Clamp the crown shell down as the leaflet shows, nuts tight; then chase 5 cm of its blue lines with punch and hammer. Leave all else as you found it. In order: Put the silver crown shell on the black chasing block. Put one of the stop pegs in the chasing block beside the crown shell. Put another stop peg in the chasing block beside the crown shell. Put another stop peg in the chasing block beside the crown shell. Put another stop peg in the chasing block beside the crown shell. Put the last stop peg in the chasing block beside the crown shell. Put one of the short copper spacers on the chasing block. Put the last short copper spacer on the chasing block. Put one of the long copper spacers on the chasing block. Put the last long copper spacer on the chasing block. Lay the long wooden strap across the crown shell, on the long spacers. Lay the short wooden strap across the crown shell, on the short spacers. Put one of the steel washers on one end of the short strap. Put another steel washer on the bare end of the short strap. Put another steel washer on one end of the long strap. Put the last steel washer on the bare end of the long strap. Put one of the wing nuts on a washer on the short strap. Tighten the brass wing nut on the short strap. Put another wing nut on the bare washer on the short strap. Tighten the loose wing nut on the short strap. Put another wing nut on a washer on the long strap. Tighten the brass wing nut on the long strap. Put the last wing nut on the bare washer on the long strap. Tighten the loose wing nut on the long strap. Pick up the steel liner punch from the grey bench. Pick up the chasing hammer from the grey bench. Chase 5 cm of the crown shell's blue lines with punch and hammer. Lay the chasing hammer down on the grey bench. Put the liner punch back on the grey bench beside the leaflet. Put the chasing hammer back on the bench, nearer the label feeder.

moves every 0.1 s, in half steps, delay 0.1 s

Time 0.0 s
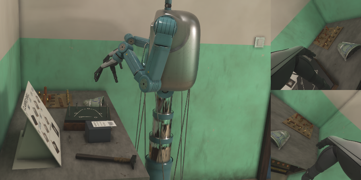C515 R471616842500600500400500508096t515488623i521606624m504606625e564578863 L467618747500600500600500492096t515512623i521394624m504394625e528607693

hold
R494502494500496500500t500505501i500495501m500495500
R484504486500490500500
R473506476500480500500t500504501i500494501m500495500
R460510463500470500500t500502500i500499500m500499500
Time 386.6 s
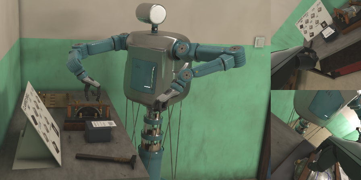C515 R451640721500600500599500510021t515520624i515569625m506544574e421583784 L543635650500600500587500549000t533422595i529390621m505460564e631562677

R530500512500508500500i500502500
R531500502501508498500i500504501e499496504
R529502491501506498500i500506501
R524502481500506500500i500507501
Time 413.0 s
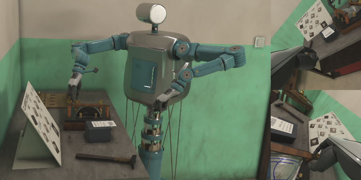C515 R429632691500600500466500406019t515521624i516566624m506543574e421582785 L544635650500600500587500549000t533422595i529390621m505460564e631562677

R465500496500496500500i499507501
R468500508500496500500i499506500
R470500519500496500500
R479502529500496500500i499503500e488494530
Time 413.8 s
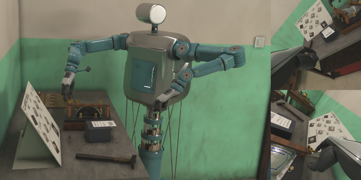C515 R421633695500600500474500404025t515521624i515578626m506544574e418580791 L543635650500600500587500549000t533422595i529390621m505460564e631562677

R530500511500496500500i500494500
R532500499500494500500i501493500
R532502488501494498500i502493500
R527502478501494498500i502494499
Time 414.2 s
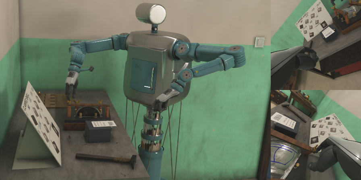C515 R425632698499600500476500403024t515521624i513576626m506543574e418581793 L543635650500600500587500549000t533422595i529390621m505460564e631562677

R519502471501492498500
R507502467500492500500
R495500466500494500500i501502501
R479500474500494500500i500505501
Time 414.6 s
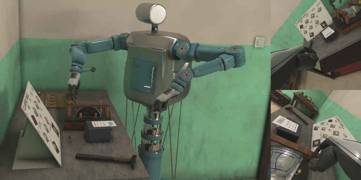C515 R429633693500600500481500402019t515521624i516566624m506543574e419581788 L543635650500600500587500549000t533422595i529390621m505460564e631562677

R471500481500494500500i500506501
R466502494500496500500i499506501
R466500505500496500500i499506501
R471500517500496500500i498505500
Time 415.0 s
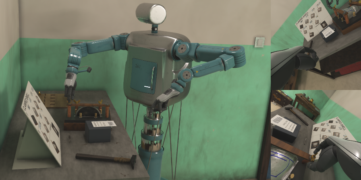C515 R424633689500600500485500401021t515521624i516570625m506544574e421581785 L543635650500600500587500549000t533422595i529390621m505460564e631562677

R478500526500496500500
R489502532500496500500
R501502532500494500500
R514500528500494500500i500496500e491494531
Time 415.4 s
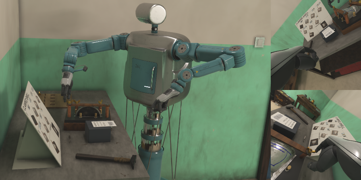C515 R419633693500600500488500401025t515521624i514578626m506544574e419581790 L543635650500600500587500549000t533422595i529390621m505460564e631562677

R522500522500496500500i500495500
R528500512500496500500i501493500
R532502500500494500500
R531500490500494500500i502493499
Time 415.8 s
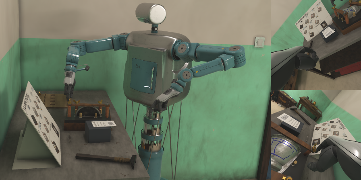C515 R422633698500600500491500400025t515521624i514577626m506544574e418581794 L543635650500600500587500549000t533422595i529390621m505460564e631562677

R528500480501494498500i502494499
R521500471501492498500
R512502466500492500500
R495502466500494500500
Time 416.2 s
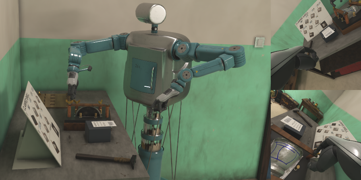C515 R427633695500600500495500400020t515521624i515568624m506543574e419581791 L543635650500600500587500549000t533422595i529390621m505460564e631562677

R481500470500494500500i500505501
R472500482500494500500i500506501
R468500493i499507502
R477500498500498500500i498507501
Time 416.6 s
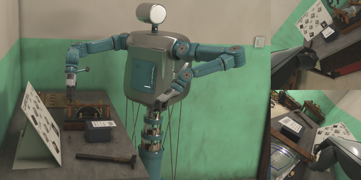C515 R425633689500600500500500400020t515521624i517567624m506544574e421582785 L543635650500600500587500549000t533422595i529390621m505460564e631562677

R484500497499500502500i498508501
R493502491i497507501
R500504487i498505500
R503502491
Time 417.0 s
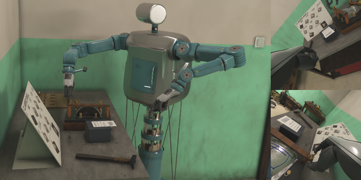C515 R423633688500600500501500400024t515521624i515575626m506544574e421582784 L543635650500600500587500549000t533422595i529390621m505460564e631562677

Ri500498499
Ri501496500
hold
Ri500498500
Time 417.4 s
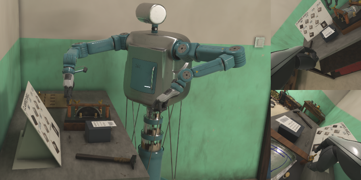C515 R423633687500600500501500400024t515521624i515575625m506544574e422582783 L543635650500600500587500549000t533422595i529390621m505460564e631562677

R500500500500494500500t500504500i500495500
R502502501500482500500i500494500
R503502499500472500500t500504500i500494500
R500502500500470500500t500504500i500494500
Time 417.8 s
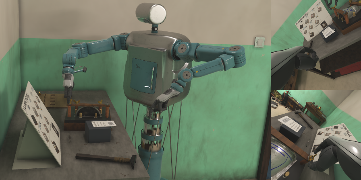C515 R423633687500600500507500400018t515523624i515570626m506544574e422582783 L543635650500600500587500549000t533422595i529390621m505460564e631562677

R500502500500470500500t500504500
R502502501501470498500t500504500
R502502501500484500500t500502500i500496499
R500500500500512500500t500506499i501493498m500500498e495490509
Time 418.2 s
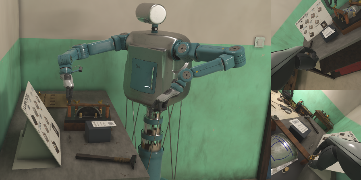C515 R424634687500600500529500404011t516528624i516564626m506544574e423584780 L543635650500600500587500549000t533422595i529390621m505460564e631562677

R498500499500532500500t500501500i500501500m499500500
R500498500500540500500m500500501
R500500500500540500500t500499500i499504501m500500501
R500500500500540500500i499503500
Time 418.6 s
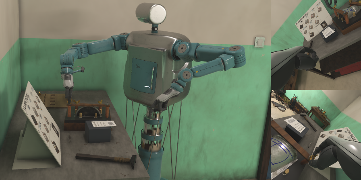C515 R423634687500600500512500401008t515530624i516562625m506544574e422582782 L543635650500600500587500549000t533422595i529390621m505460564e631562677

R500500500500540500500i499502500
R500500500500540500500
R500500500500536500500
R500500500500532500500t503501501
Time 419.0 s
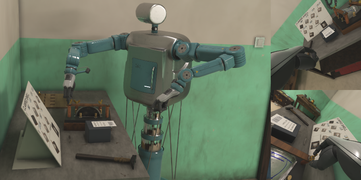C515 R424634687500600500487500401010t513529624i516564625m506544575e421581783 L543635650500600500587500549000t533422595i529390621m505460564e631562677

R500500500500528500500t504501501i499502501
R500500500500526500500i498502501
R500500500500526500500t505501500
R500500500500528500500e504496489
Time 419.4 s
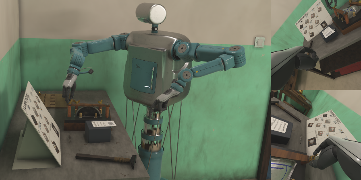C515 R424634687500600500463500407010t513529625i515564626m506544574e422581782 L543635650500600500587500549000t533422595i529390621m505460564e631562677

R498502499500528500500t506501500i499501500
R500502500500528500500
R500500500500528500500i499501499
R500500500500526500500t506501499
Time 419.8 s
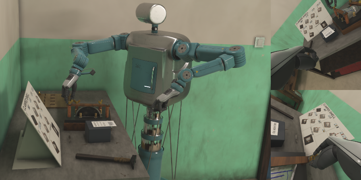C515 R423634687500600500447500415010t513529625i515564626m506544574e423581780 L543635650500600500587500549000t533422595i529390621m505460564e631562677

R501500498500526500500t507501499
R501500498500528500500
R500500500500528500500t505502500
R500500500500528500500t503506499i501497499m500500499
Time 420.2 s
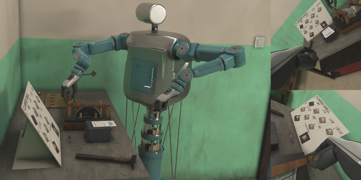C515 R423634687501600500432500427010t513529624i515564625m506544575e424581777 L543635650500600500587500549000t533422595i529390621m505460564e631562677

R500500500500528500500t503509498i501493498m500500497e509492480
R500500500500528500500t504511498i501491498
R500500500502526501500m500500497
R500500500502526501500m500500497
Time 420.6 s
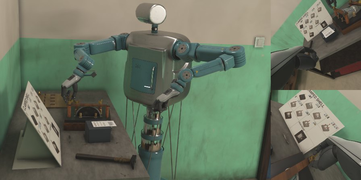C515 R424634687501600499417500444008t510530624i516563625m506544572e426581773 L543635650500600500587500549000t533422595i529390621m505460564e631562677

R500500500500528500500m500500497
R499500502500528500500t506507499i500494499m500500497
R499500502500528500500t507505499i500496499m500500497
R500500500502528501500t506504499i499497499m500500497
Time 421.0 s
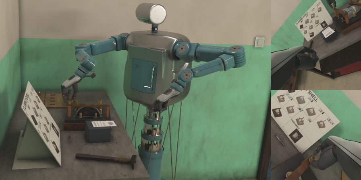C515 R424634687501600499408500460008t509530624i516563625m506544569e429581769 L543635650500600500587500549000t533422595i529390621m505460564e631562677

R500500500502528501500t507503500m500500499
R500500500500528500500t507503500i499498499m500500501
R501500503500528500500m500500502
R501500503500528500500m500500502
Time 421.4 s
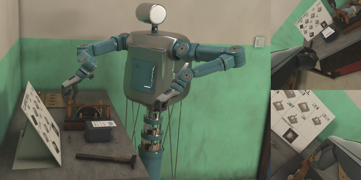C515 R423634687500600500402500479009t508529624i516563625m506544567e433582765 L543635650500600500587500549000t533422595i529390621m505460564e631562677

R501500503500530500500t508506499i500495499
R501500503502530501500t508508499i500493499m500500499
R501500503502522501500t508509499i499492498m500500497
R501500503500512500500t509508499i499492498
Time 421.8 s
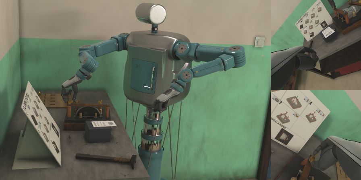C515 R423634687500600499400500498008t507530623i517563625m506544568e437582760 L543635650500600500587500549000t533422595i529390621m505460564e631562677

Rt509506499i499495498m500500497
Rt510504500i499496499m500501499
R501500503t510503500i499497499m500500501
R501500503502504501500t509502501i498498500m500500503
